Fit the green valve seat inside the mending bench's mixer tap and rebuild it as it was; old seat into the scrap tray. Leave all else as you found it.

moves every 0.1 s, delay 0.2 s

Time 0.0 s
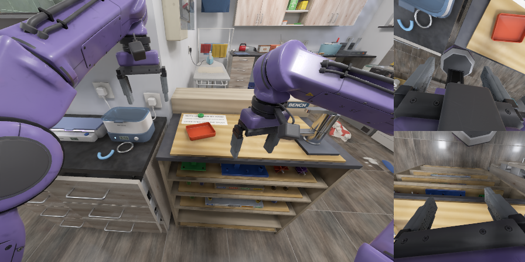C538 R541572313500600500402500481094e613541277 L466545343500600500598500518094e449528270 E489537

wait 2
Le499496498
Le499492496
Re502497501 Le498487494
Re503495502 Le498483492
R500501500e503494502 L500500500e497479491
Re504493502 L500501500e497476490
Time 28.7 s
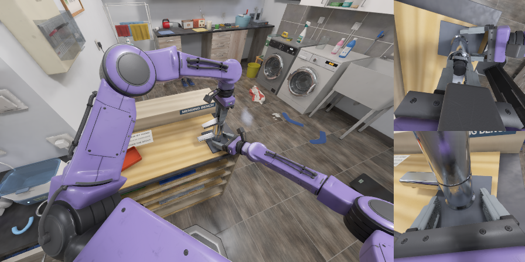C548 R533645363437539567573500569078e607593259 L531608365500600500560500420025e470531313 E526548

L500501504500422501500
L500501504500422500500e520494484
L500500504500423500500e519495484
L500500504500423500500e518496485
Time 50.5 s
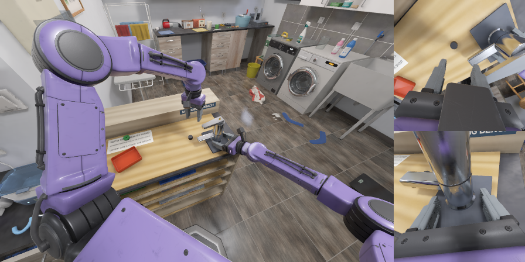C548 R533645363437539567573500569078e607594260 L502605367500600500585500448051e450522309 E526548

L546475495500527500500
L548493495499526500500
L547513495499526500500
L539531496499526500500
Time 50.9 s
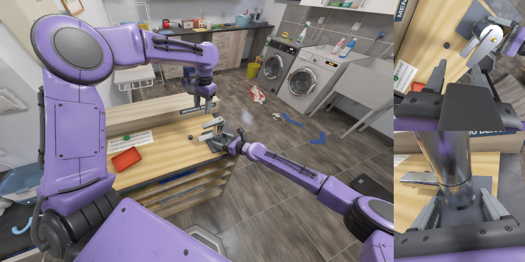C548 R533645363437539567573500569078e607594260 L515594365500600500566500425051e456523309 E526548

L528545498500525500500e514521517
L517548500500521499500e507519516
L508542502e503516513
L504530503e502510508
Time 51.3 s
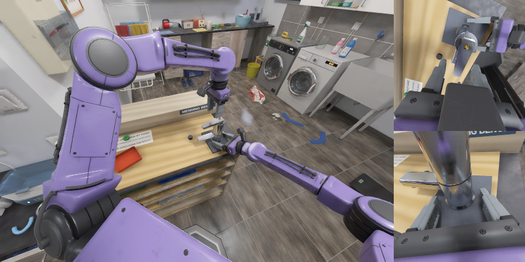C548 R533645363437539567573500569078e607593260 L524603363499600500546500411051e462528314 E526548

Le501505504
L501509503
hold
hold
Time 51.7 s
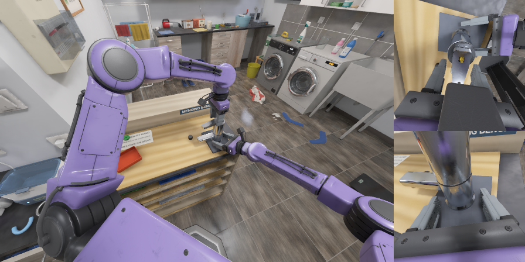C548 R533645363437539567573500569078e607593259 L526612363500600500539500408051e462531316 E526548

hold
hold
L501502503499500500476
hold
hold
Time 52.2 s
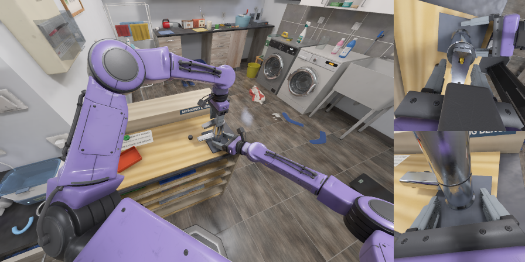C548 R533645363437539567573500569078e607593260 L526612363500600500539500408042e462531316 E526548

hold
L501498503
L501492503500500501500
L500480504500501501500
L500466504500502500500
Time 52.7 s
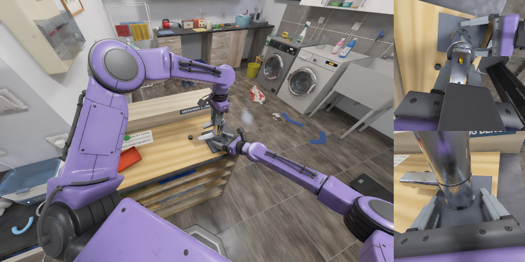C548 R533645363437539567573500569078e607593259 L526612363500600499539499408032e462531316 E526548

L495462510500505500500
L487466519500509500500
L477483530500513500500
L468505540499515500500
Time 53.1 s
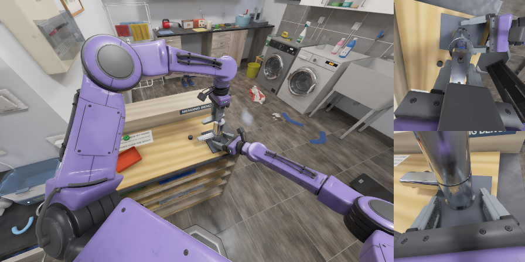C548 R533645363437539567573500569078e607593260 L525602364500600500536500407032e461528314 E526548

L464527544499516500500
L464542545499516500500e483530524
L467553541500516501500e485533524
L471560536500516501500
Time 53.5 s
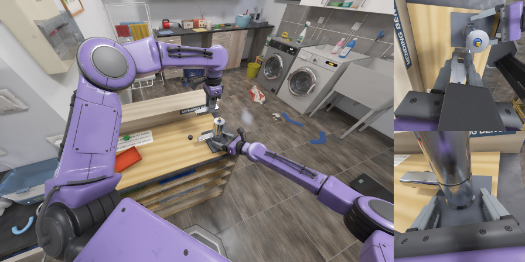C548 R533645363437539567573500569078e607593260 L515602374500600500521499402032e456534319 E526548

L476565530500516501500
L480569525500516500500
L485571520500516500500
L489572516501516500500
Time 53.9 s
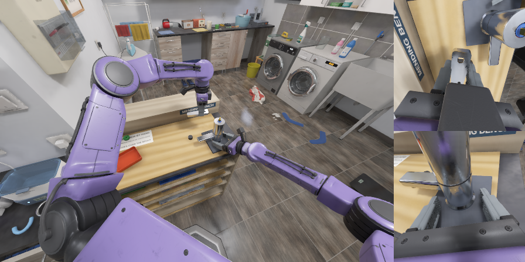C548 R533645363437539567573500569078e607594259 L506623386500600499502499400032e453545326 E526548

L493566511501514500500
L496557508501512500500
L499543505500508500500
L501530503500505500500
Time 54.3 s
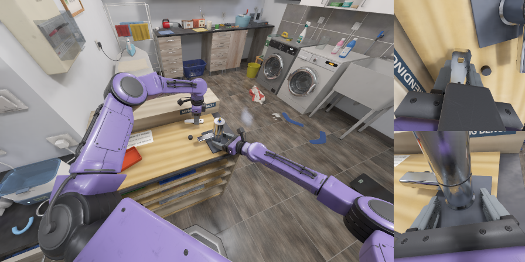C548 R533645363437539567573500569078e607594259 L502641389500600500487500401032e454556330 E526548

L501518503
L501510502
hold
hold
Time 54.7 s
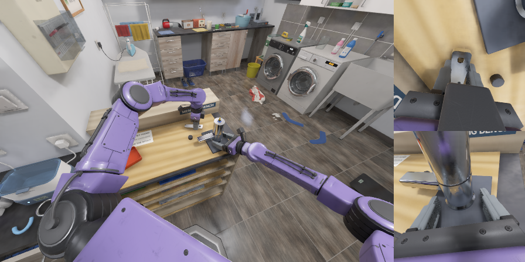C548 R533645363437539567573500569078e607594260 L502650390499600500482500402032e455560331 E526548

R500518501
hold
hold
L501503503499500499540
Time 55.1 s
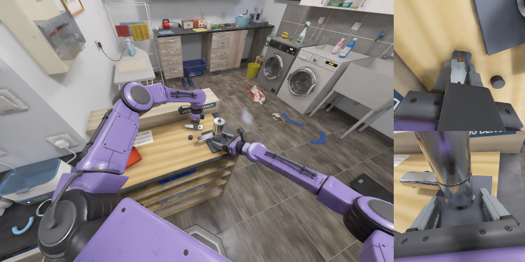C548 R533645363437539567573500569078e607594260 L502650389499600500482500402032e455560331 E526548

hold
hold
hold
L501503503500500500500
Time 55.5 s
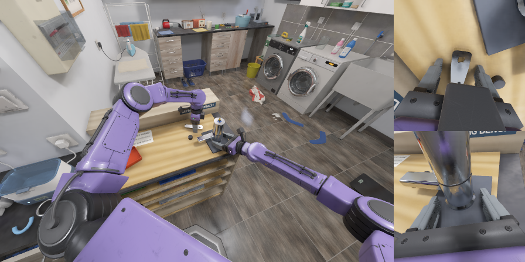C548 R533645363437539567573500569078e607594260 L502650389500600500482500402072e455560331 E526548

hold
L500500503500501500500
L501493502500502500500
L502481502499505500500e493492498
L504466500499508500500
L507452498499512500500
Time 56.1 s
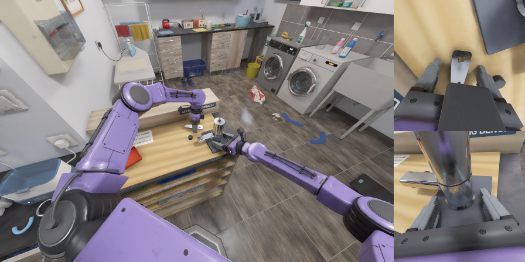C548 R533645363437539567573500569078e607594259 L502649389500600500480500402072e454559331 E526548

L511442494500514500500
L516438490500516501500
L522437485500516501500
L528440481499517501500
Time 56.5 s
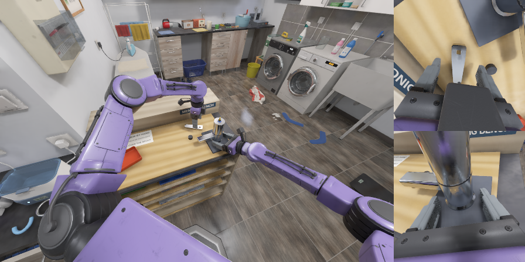C548 R533645363437539567573500569078e607594259 L504634388500600500469500405072e452551328 E526548

L533445476499517500500e507476488
L538452472499517500500e510480489
L542458468499517500500
L545469466499517500500
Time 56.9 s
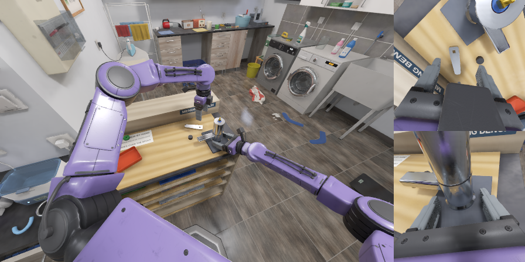C548 R533645363437539567573500569078e607594260 L513614381500600500452500412072e454542325 E526548

L545482466499516500500
L538501472499514500500
L526519482499512500500
L514536492499508500500
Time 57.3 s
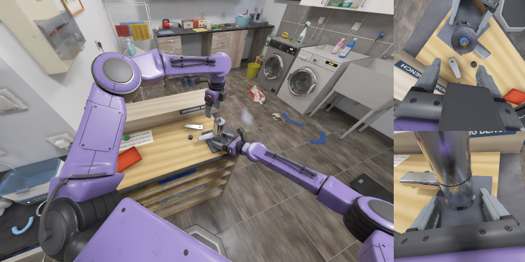C548 R533645363437539567573500569078e607594260 L526604369500600500437500422072e459538322 E526548

L506548499
L502548502
L501541503e501515508
L500528503e499511506
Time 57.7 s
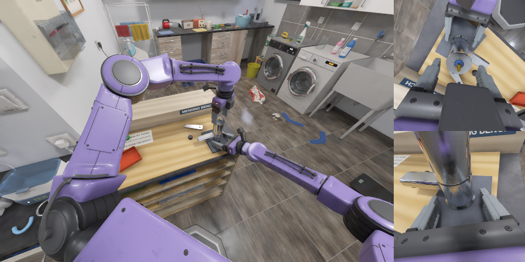C548 R533645363437539567573500569078e607594260 L531614365500600500430500428072e462542323 E526548

L500517503
hold
hold
hold
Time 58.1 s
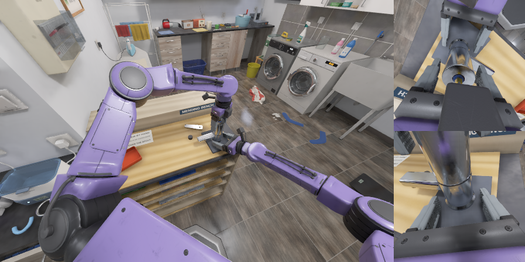C548 R533645363437539567573500569078e607594260 L531622365500600500430500428072e462544325 E526548

hold
L501502503500500500473
hold
hold
hold
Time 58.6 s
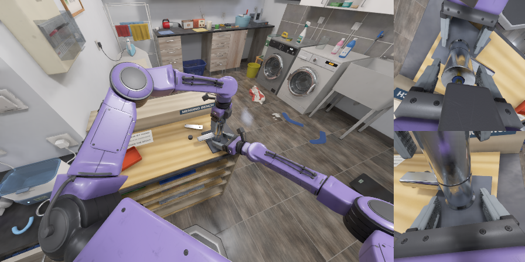C548 R533645363437539567573500569078e607594260 L531623365500600500430500428056e462544325 E526548

L500499503
L500492503
L500483503
R500517499 L501474503
L501469503
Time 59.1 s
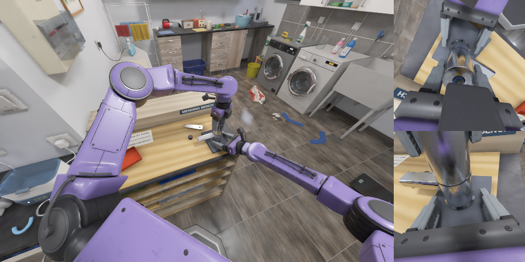C548 R533645363437539567573500569078e607594259 L531621365500600500430500428055e461543324 E526548

L501466503
L501465503
R501517500 L501465503
L500463503499502500500
